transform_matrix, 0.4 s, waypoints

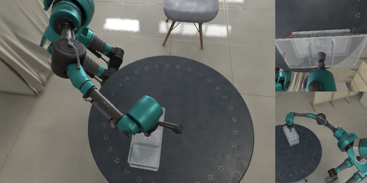R 442 -591 859, 0 0 -100, 18 -98 0, 0. Camera 479 -781 1483, -14 49 -86, 98 17 -6
matrix: 0.983 0.185 0.001 0.442 0.185 -0.983 0.000 -0.591 0.001 0.001 -1.000 0.859; gripper: 0.000

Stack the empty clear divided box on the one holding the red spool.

matrix: 0.983 0.184 0.003 0.442 0.184 -0.983 -0.002 -0.592 0.003 0.002 -1.000 0.858
